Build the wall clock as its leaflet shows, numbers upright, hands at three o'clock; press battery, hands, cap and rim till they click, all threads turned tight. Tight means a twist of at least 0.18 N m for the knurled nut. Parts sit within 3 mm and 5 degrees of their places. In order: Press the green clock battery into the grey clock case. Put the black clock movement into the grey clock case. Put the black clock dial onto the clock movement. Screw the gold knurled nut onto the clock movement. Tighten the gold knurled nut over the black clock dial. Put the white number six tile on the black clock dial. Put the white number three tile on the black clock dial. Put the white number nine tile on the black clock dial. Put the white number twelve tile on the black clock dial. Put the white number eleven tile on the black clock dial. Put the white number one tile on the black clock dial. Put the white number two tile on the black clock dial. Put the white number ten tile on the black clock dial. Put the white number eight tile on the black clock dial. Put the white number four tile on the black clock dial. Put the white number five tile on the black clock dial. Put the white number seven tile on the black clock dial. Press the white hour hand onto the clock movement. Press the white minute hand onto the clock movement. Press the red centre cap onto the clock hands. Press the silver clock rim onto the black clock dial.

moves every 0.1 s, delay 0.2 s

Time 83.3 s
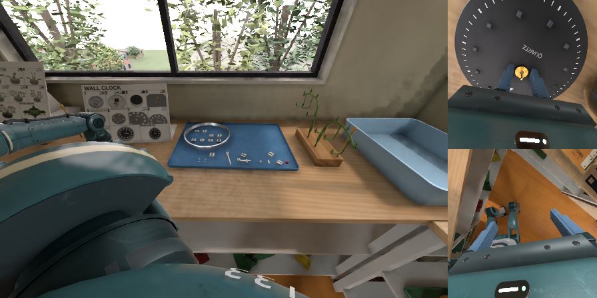C539 R613523229500600499571499430110e607501162 L393614359499600499402499481034e389535288 E545538

L501500500501457500500
L500500500501447500500
L500500500500444499500
L500500500500443499500e500500500
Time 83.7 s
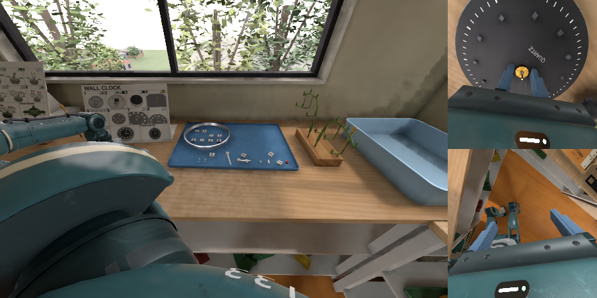C539 R613523229500600499571499430110e607501162 L393614359499600500413499450034e389534288 E545538

L500500500500444500500
L500500500500445500500
L500500500500445500500
L500500500500445500500
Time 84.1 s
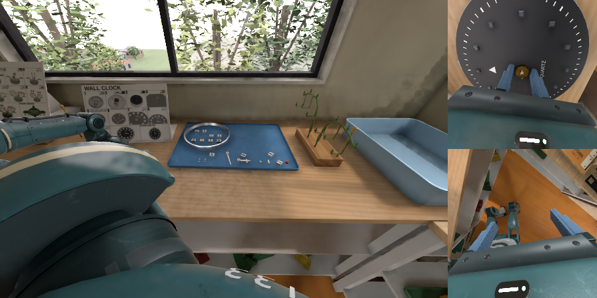C539 R613523229500600499571499430110e607501162 L393614359499600500479499402034e389533288 E545538

L500500500500445499500e500500500
L501500500501445499500
L500500500500445500500
L500500500500444500500
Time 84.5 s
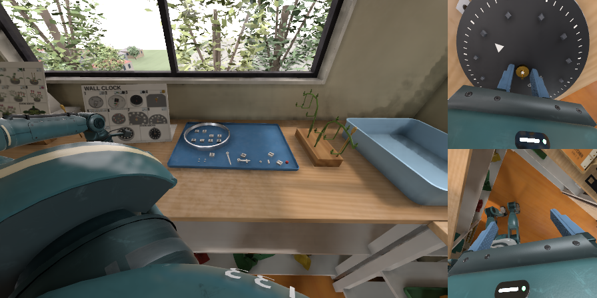C539 R613523229500600499571499430110e607501162 L393614359499600499558500418034e390532289 E545538

L500500501500444500500e501497502
L500500500500444500500
L500500500500444499500
L500500500501445499500
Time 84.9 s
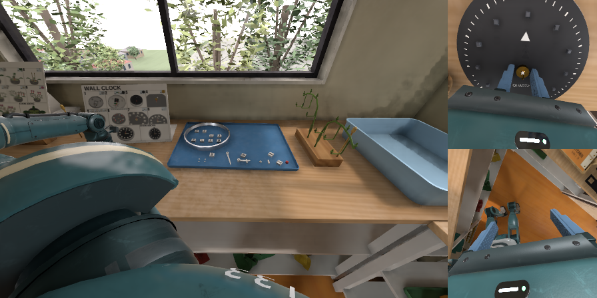C539 R613523229500600499571499430110e607501162 L393614359499600499599501488034e390530289 E545538

L500500500501445500500e500499500
L500499500500445500500
L500500500500444500500
L500500500500444500500
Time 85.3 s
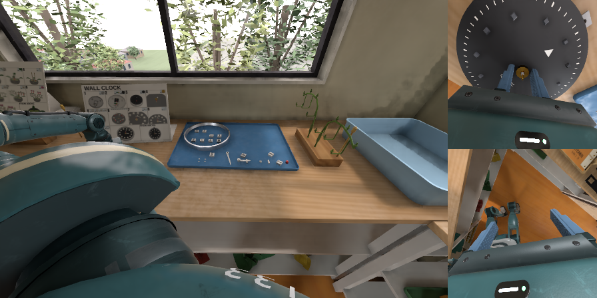C539 R613523229500600499571499430110e607501162 L393614359499600500576501565034e390528290 E545538

L501500500500444499500
L500500500500445499500e501496501
L500500500500445500500
L500500500501444500500
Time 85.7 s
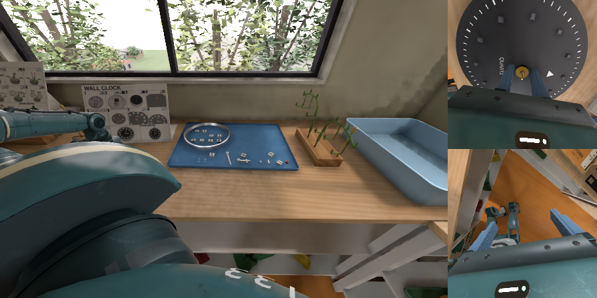C539 R613523229500600499571499430110e607501162 L393614359499600499503501600034e391526291 E545538

L501500500501446500500
L500500500500454500500e501498501
L500500501500465500478
L500500501500480500500
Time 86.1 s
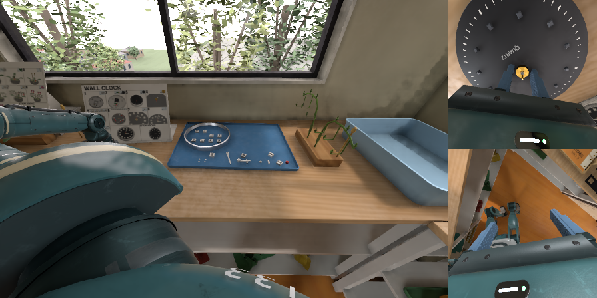C539 R613523229500600499571499430110e607501162 L393614359499600500428500570034e392523292 E545538

L500500500500493500500
hold
hold
hold
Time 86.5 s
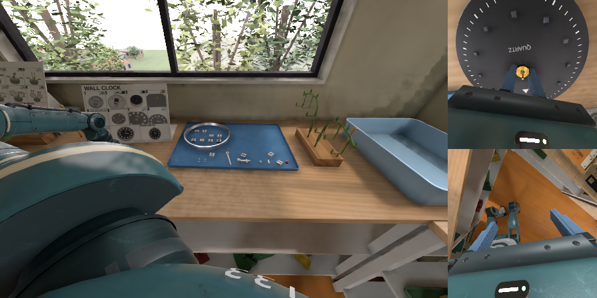C539 R613523229500600499571499430110e607501162 L393614359499600499409499542024e392523293 E545538

L500500500500522500500
L500500500500545500500
L500500500500554500500
L500500500500554500500
L499500500500554500500
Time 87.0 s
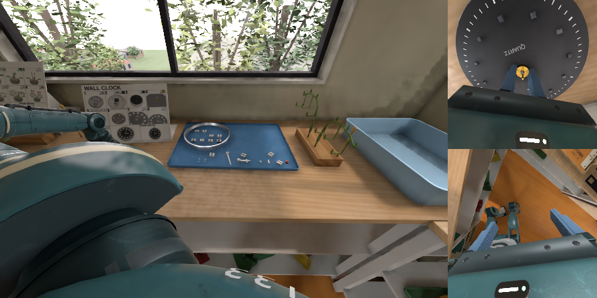C539 R613523229500600499571499430110e607501162 L393614359499600500427500569024e392524292 E545538

L499500500500554501500
L499500500500554501500e498506497
L499500500500554501500
L499500500500554500500
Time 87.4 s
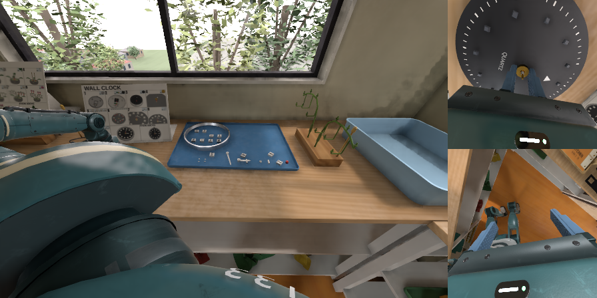C539 R613523229500600499571499430110e607501162 L393614359500600500500500600024e391526291 E545538

L499500500500554500500
L499500500500554501500e498507496
L499500500500554501500
L500500500500554500500
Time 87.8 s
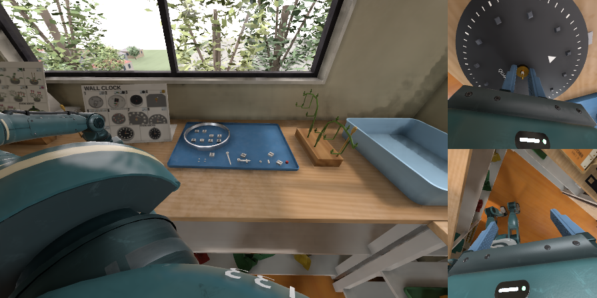C539 R613523229500600499571499430110e607501162 L393614359500600500572500569024e390528290 E545538

L500500500500554500500
L500500500500554501500
L500500500500554501500
L500500500500553501500
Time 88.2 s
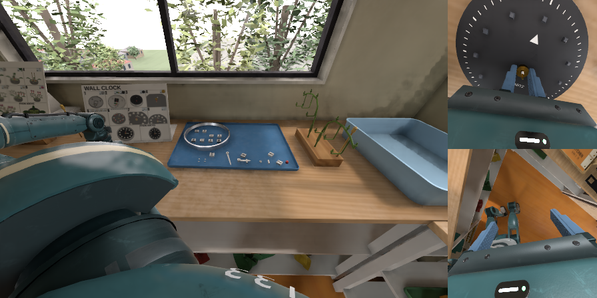C539 R613523229500600499571499430110e607501162 L393614359500600500600500495024e390530289 E545538

L500500500500554501500e499506499
L500500500500554501500
L500500500500554500500
L500501500500554500500
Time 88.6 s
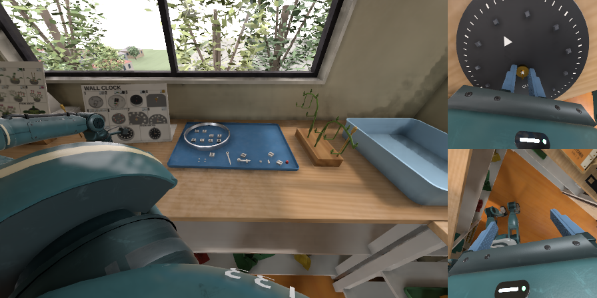C539 R613523229500600499571499430110e607501162 L393614359499600500565500424024e390531289 E545538

L500501500500554501500
L500500500500554501500e499504497
L500500500500554500500
L500500500500554500500
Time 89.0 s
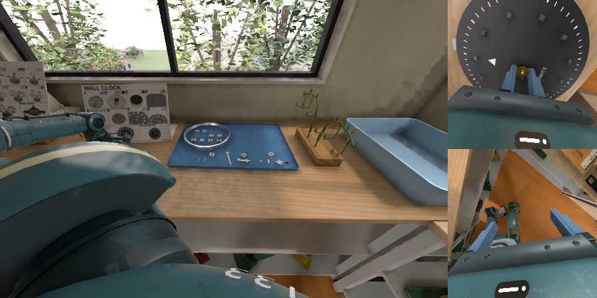C539 R613523229500600499571499430110e607501162 L393614359499600499490499401024e390532288 E545538

L499500500500553500500
L499500500500553500500
L499500500500551500500e499505497
L499500499500532501500
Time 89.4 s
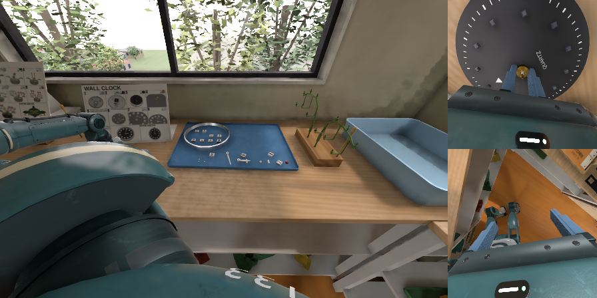C539 R613523229500600499571499430110e607501162 L393614359499600499421499438024e389534288 E545538

L499500499500512500500
L499500499500502500500
hold
L499500500500499500510
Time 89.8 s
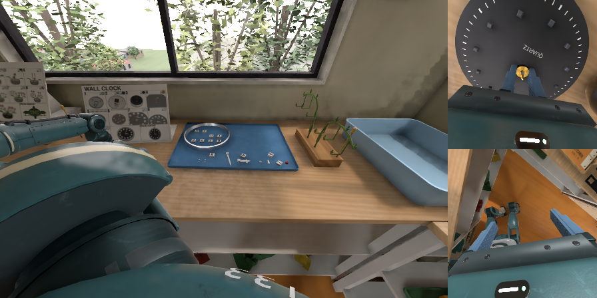C539 R613523229500600499571499430110e607501161 L393615359499600499402499483024e389536288 E545538

hold
L500500500
hold
L501500500500497500500
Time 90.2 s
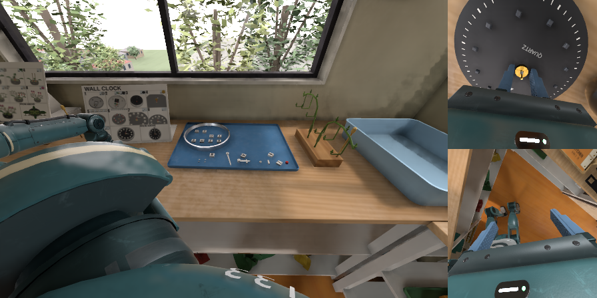C539 R613523229500600499571499430110e607501162 L393615359500600499402499482034e389536288 E545538

L500500500500478500500
L500500500500457500500
L500500501500448500500
L501500501500447500500e500500500
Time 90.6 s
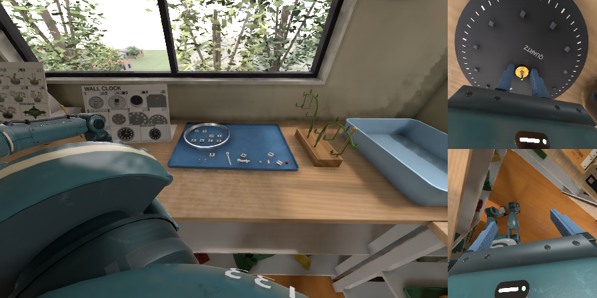C539 R613523229500600499571499430110e607501161 L393615359500600499405499469034e389535288 E545538

L501500500500446500500
L500500499500445500500
L500500500500446500500
L500500501500446500500
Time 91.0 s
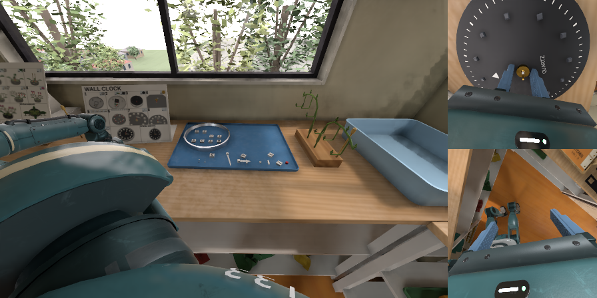C539 R613524229500600499571499430110e607501161 L393615359499600499456499410034e389535288 E545538

L500500500500447500500
L500500500500446500500e500500498
L500500500501446500500
L500500500501446500500
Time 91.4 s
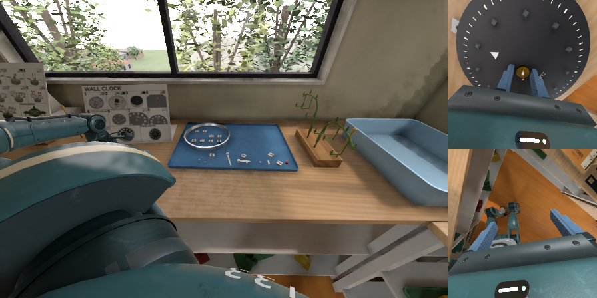C539 R613524229500600499571499430110e607501161 L393615359499600499534499406034e390533289 E545538

L500500500500447499500
L501500500500446499500
L500500500500446500500
L500500500500446500500e501497502
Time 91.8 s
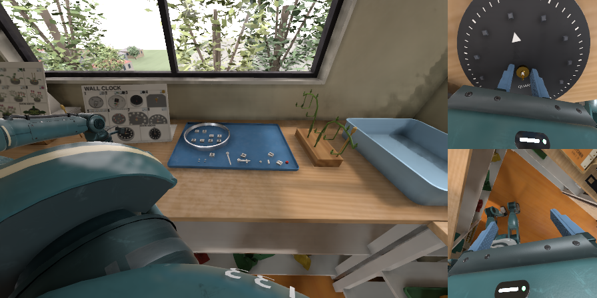C539 R613523229500600499571499430110e607501162 L393614359499600500592501460034e390531289 E545538

L500500500500446499500
L500500500500446499500
L500500500500446500500e501496501
L500500500500447500500
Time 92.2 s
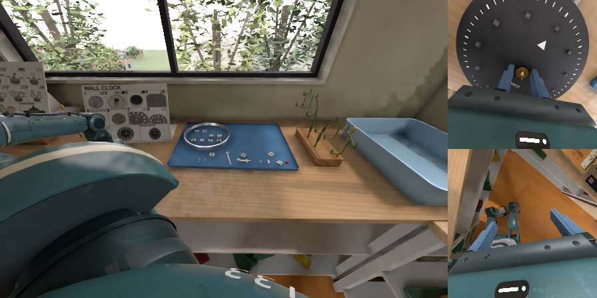C539 R613523229500600499571499430110e607501162 L393614359499600499592501538034e390529290 E545538

L500500500500446500500
L500500500500446500500e501496501
L500500500500445500500
L500500500501448500500
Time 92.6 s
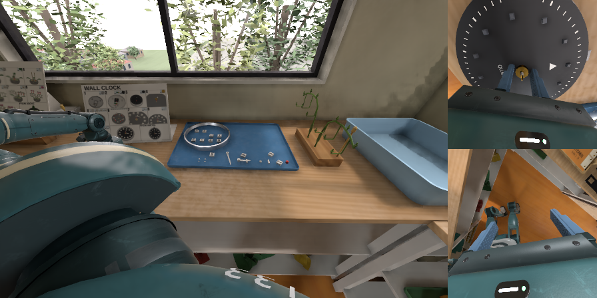C539 R613523229500600499571499430110e607501162 L393614359499600499536501593034e391527291 E545538

L500500500501456500500
L500500500500465500478e500500500
L500500500500480500500
hold
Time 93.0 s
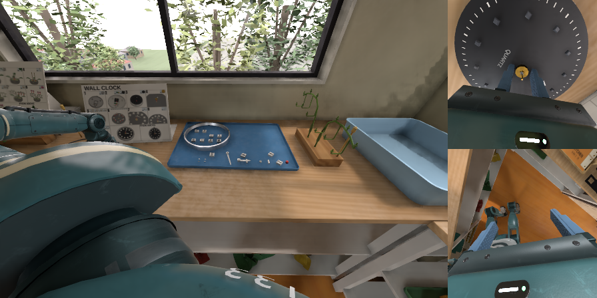C539 R613523229500600499571499430110e607501162 L393614359499600500462500592034e392525292 E545538

hold
hold
hold
L500500500500523500500
L500500500500546500500
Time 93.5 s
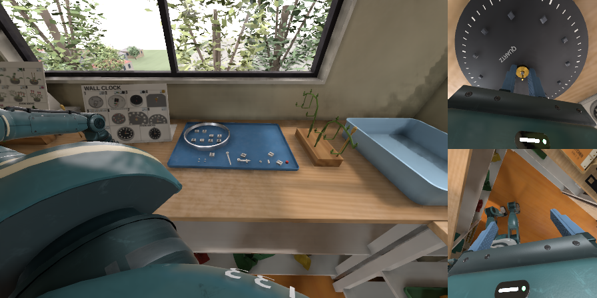C539 R613523229500600499571499430110e607501162 L393614359499600500446500584025e391525291 E545538

L500500500500555500500
L499500500500555500500
L499500500500555500500
L499500500500555501500
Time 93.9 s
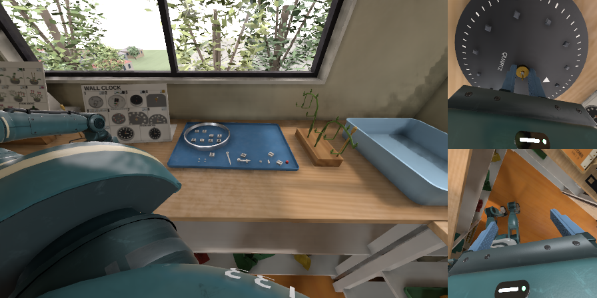C539 R613523229500600499571499430110e607501162 L393614359499600500497500600025e391526291 E545538

L500500500500556501500e498508497
L500500500500555500500
L499500500500554500500
L499500500500556501500
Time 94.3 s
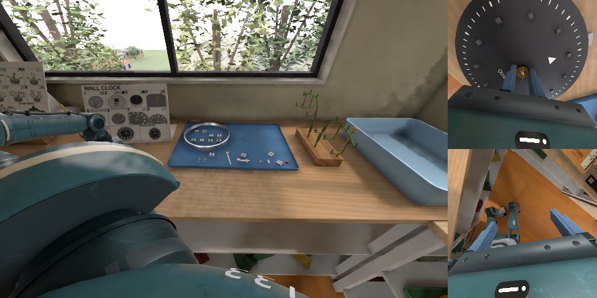C539 R613523229500600499571499430110e607501162 L393614359499600500572501569025e390529290 E545538

L499500500500555501500
L499500500500552501500
L500500500500533501500
hold
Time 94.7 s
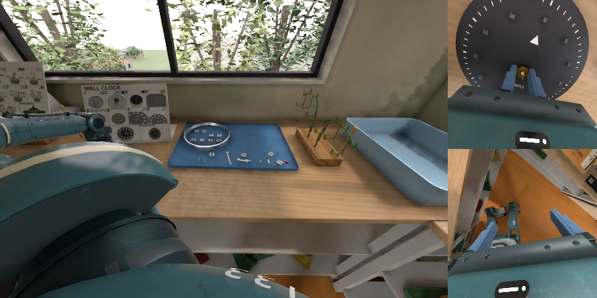C539 R613523229500600499571499430110e607501162 L393614359500600500600500495025e390530289 E545538

hold
hold
L499500500500511501500
L499500500500523501500
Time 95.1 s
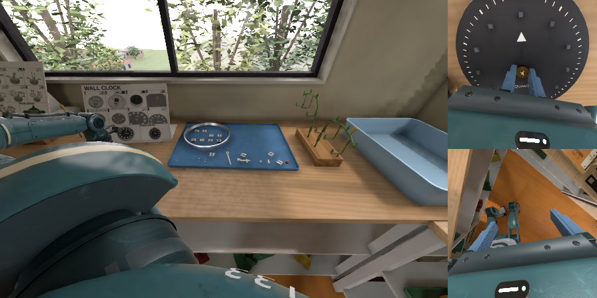C539 R613523229500600499571499430110e607501162 L393614359500600499594500466025e390531289 E545538

L499500500500527501500
L499500500500527501500e499504498
L500500500500527501500
L499500500501525500500
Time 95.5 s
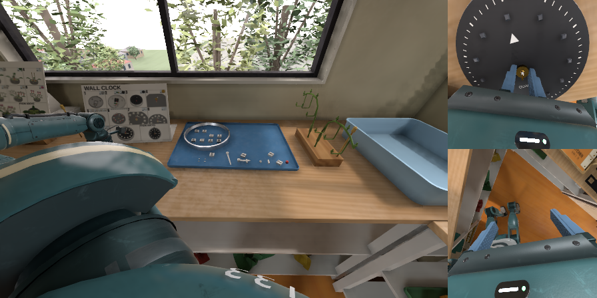C539 R613523229500600499571499430110e607501162 L393614359500600499582499443025e390531289 E545538

L500500500500491500500
hold
hold
hold
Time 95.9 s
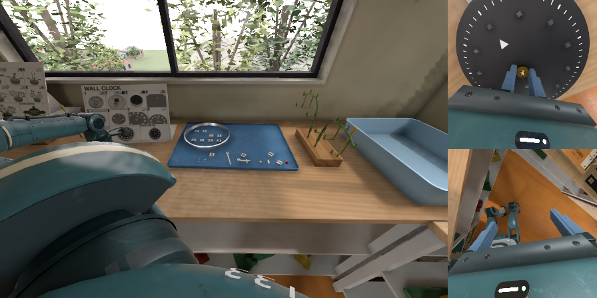C539 R613523229500600499571499430110e607501162 L393614359500600499569499428025e390532289 E545538

hold
L500500500500505500500
L500500500500510500500
L500500500500513500500
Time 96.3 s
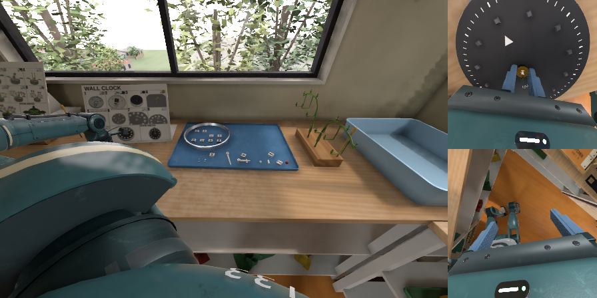C539 R613523229500600499571499430110e607501162 L393614359500600499574499433024e390532289 E545538

L500500500500513500500
L500500500500509500500
hold
hold
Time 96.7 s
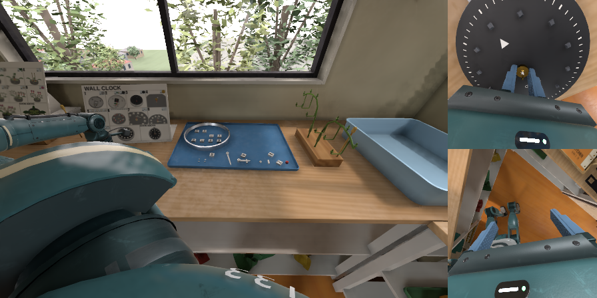C539 R613523229500600499571499430110e607501162 L393614359500600499562499422024e390532289 E545538

L500500500500501500510
hold
hold
hold
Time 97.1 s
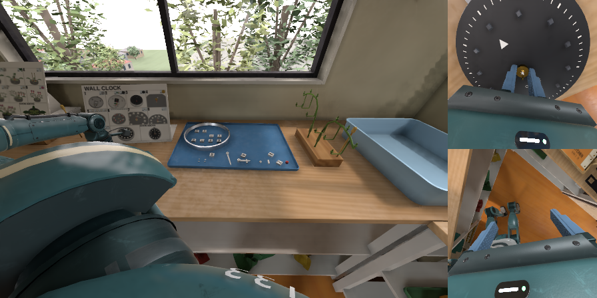C539 R613523229500600499571499430110e607501162 L393614359499600499562499421028e390532289 E545538

hold
hold
L501489500
L504477501
L516470504500497500497
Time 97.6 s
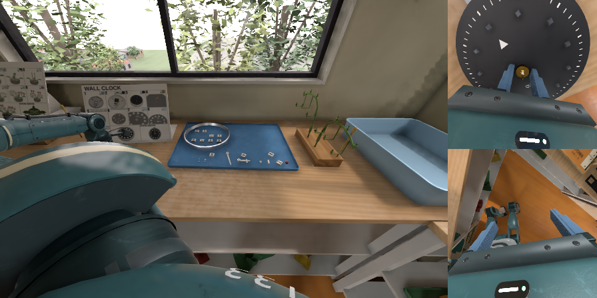C539 R613523229500600499571499430110e607501162 L393614359500600499561499421034e390532289 E545538

L531470508501493500500e501496502
L545479512501491500500
L554489514501489500500
L558497515501487499500
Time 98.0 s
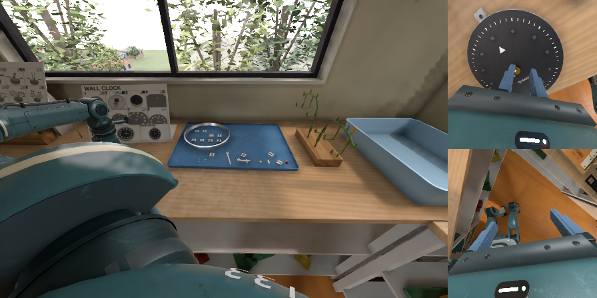C539 R613523229500600499571499430110e607501162 L403602362499600500566501425031e390529288 E545538

L557500516501486499500
L558500518501485499500
L556500520501485499500e516512537
L554501525502484499500e521516541
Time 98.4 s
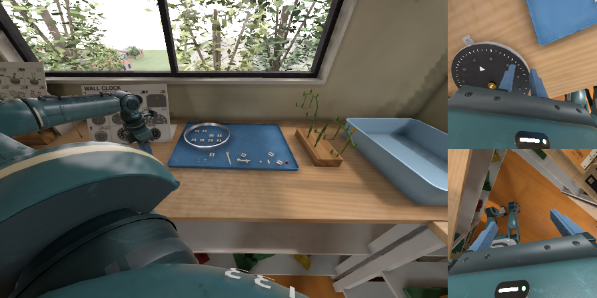C539 R613523229500600499571499430110e607501162 L427600369499600502580502439031e393530299 E545538

L549500531502484499500
L542500539502485499500
R500500500 L535501546502485499500
L525501553502485499500
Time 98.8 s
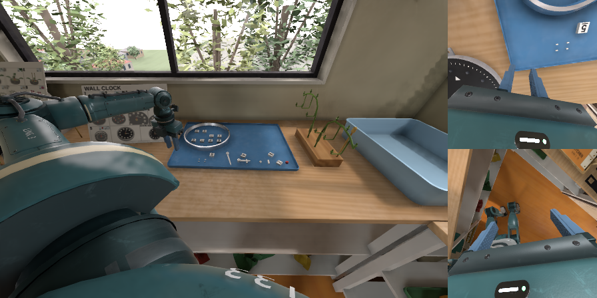C539 R613523229500600499571499430110e607501162 L450600381499600504591502460031e402535317 E545538

L514502557502486499500
L508505559502487499500
L505511555502488499500
L502519543502490499500
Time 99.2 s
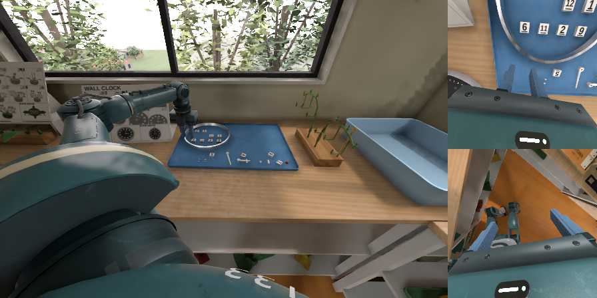C539 R613523229500600499571499430110e607501162 L460600404499600506598502480031e419542334 E545538

L500525528502492499500
L499523514502495500500
L498517505
L498509501
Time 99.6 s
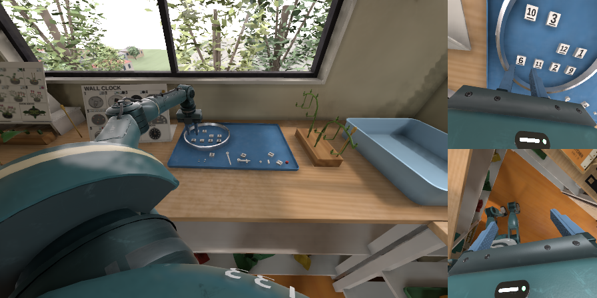C539 R613523229500600499571499430110e607501162 L461609419500600508600500494031e437548343 E545538

hold
hold
hold
hold
hold
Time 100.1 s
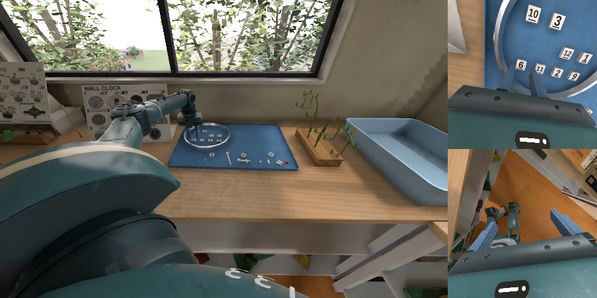C539 R613523229500600499571499430110e607501162 L461612420499600509600501495031e438549344 E545538

L498506502
L497511503500501500500
L498514502
L500514500
L501511500
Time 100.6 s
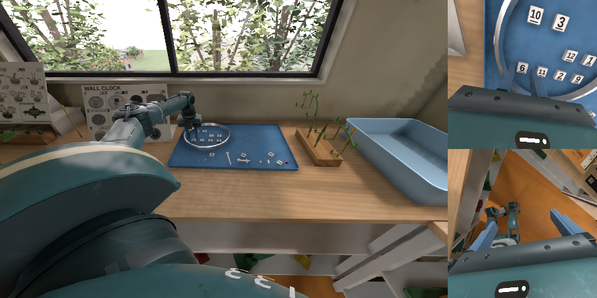C539 R613523229500600499571499430110e607501162 L460615421499600509600501494031e439550344 E545538

L500507500
hold
L500501500
L500500500500500500479
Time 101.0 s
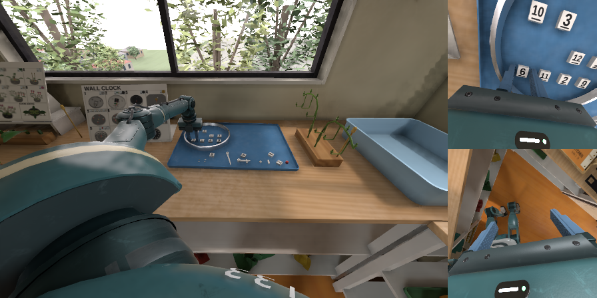C539 R613523229500600499571499430110e607501162 L460619421499600509600501494031e441552344 E545538

hold
hold
hold
hold
